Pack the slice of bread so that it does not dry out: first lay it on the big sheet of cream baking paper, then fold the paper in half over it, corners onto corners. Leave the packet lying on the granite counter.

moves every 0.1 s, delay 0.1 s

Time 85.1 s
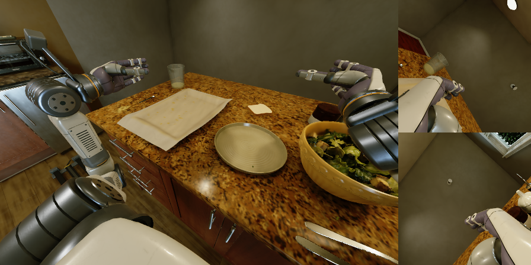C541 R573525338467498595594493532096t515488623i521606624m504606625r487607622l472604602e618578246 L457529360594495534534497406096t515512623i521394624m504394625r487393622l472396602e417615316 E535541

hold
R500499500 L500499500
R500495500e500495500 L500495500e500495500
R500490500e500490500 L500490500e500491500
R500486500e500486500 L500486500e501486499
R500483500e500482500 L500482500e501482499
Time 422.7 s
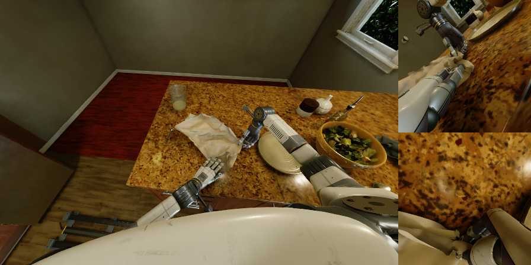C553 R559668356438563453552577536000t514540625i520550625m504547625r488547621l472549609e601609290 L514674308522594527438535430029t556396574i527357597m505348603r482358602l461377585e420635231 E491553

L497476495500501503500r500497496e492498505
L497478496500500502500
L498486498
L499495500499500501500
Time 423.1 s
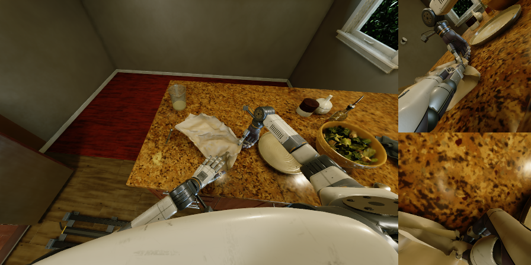C553 R559668356438563453552577536000t514540625i520550625m504547625r488547621l472549609e601609290 L513665306520594527437533430029t556396574i527357597m505347602r483359602l461377585e418634232 E491553

hold
L501501501
hold
hold
hold
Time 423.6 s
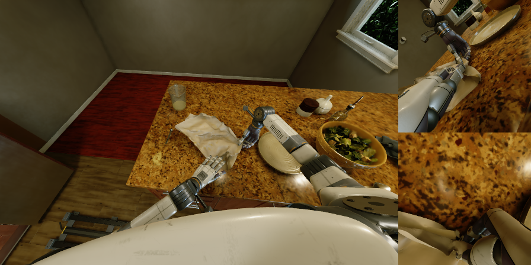C553 R559668356438563453552577536000t514540625i520550625m504547625r488547621l472549609e601609290 L513665306519595526437532430029t556396574i527357597m505347602r483358602l461377585e418634232 E491553

L507491509495499503500
L514482517490499507500
L519475522487499509500
L521475523485499511500
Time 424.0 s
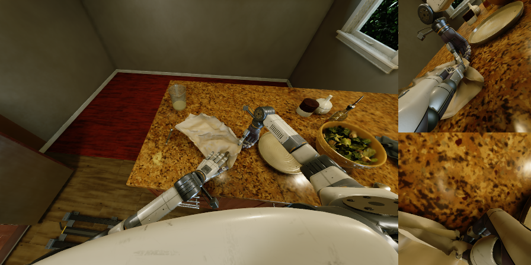C553 R559668356438563453552577536000t514540625i520550625m504547625r488547621l472549609e601609290 L517659311511598515436518426029t556396574i527357597m505347602r483358602l461377585e427635244 E491553

L522477524485499511500
L522483524486498510500
L521494523487498510500e536483545
L520505522488498509500e527479544
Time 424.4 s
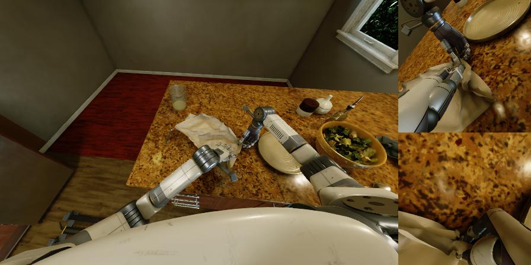C553 R559668356438563453552577536000t514540625i520550625m504547625r488547621l472549609e601609290 L526652319495600494436493423029t556396574i527357597m505347602r483358602l461377585e445630265 E491553

L518512521489498508500e521478538
L516515517491498507500e517479530
L511515512495499505500e509484523
L506515507497499502500e500489516
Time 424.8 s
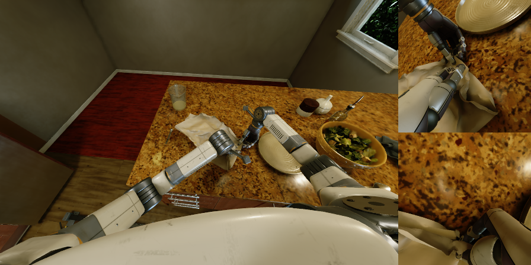C553 R559668356438563453552577536000t514540625i520550625m504546625r488547621l472549609e601609290 L532657325485597481440476424029t556396574i527357597m505347602r482358601l461377585e453622278 E491553

L502516503498500501500r500496495e495492512
L501517502499500501500e494493510
L500516499499500501500r500496494e494496506
L498514496r500499498e493498503
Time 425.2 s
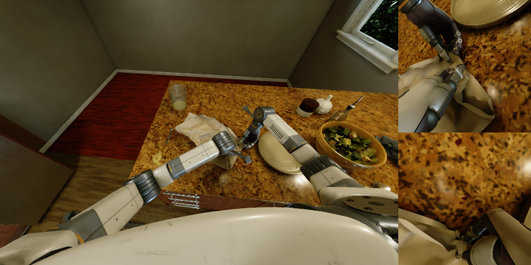C553 R559668356438563453552577536000t514540625i520550625m504546625r488547621l472549609e601609290 L533663326483597480441474424030t556396574i527357597m504347602r482356599l461377585e451619283 E491553

L494509493r500499497e487499503
L491505489500500499500r500499496e481498504
L489503487e479498504
L489503486500500499500r500497495e481500500
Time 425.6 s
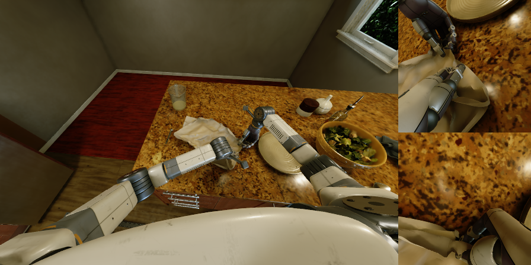C553 R559668356438563453552577536000t514540625i520550625m504546625r488547621l472549609e601609290 L529666321484597481440475424030t556396574i527356596m505346601r482356597l461376585e444618284 E491553

L489503486r500499499l499501500
L489503485500500500500
L488504484500500500500i500502503m499505506r500501503
L488504485500500500500i500502503m500505506
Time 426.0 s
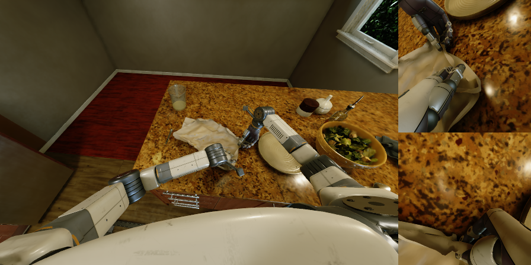C553 R559668356438563453552577536000t514540625i520550625m504546625r488547621l472549609e600609290 L525666315486597482440477424032t556396574i527356596m505343597r482354596l460378585e437620281 E491553

L488504486500500500500m499506508
L489503486501500499500i500501500m500506507r500500499
L490503486i500500499m500507508r500499498
L491502488i500499499m501504504
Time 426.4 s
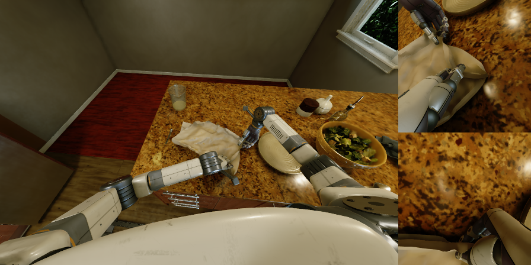C553 R559668356438563453552577536000t514540625i520550625m504546625r488547621l472549609e601609290 L520667309487598484440479423028t556396574i527358597m504349604r483356598l460377585e431622277 E491553

L495501493500500500500m501501501r500499498
L498501498
Lm501500500r499498497
L500501501
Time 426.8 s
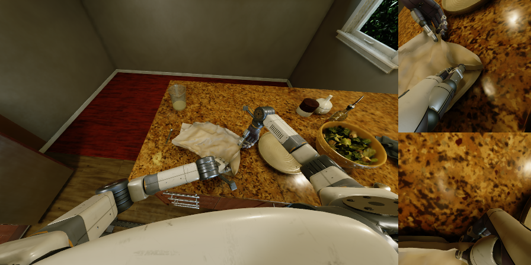C553 R559668356438563453552577536000t514540625i520550625m504546625r488547621l472549609e601609290 L519667307487598484440480423029t556396574i527356597m504348603r482357600l460377585e429623276 E491553

Lm501500500r499497496
Lm501500500r499497495
L501501502r500497496
L501502502m500500499r500498497
hold
Lm500499499
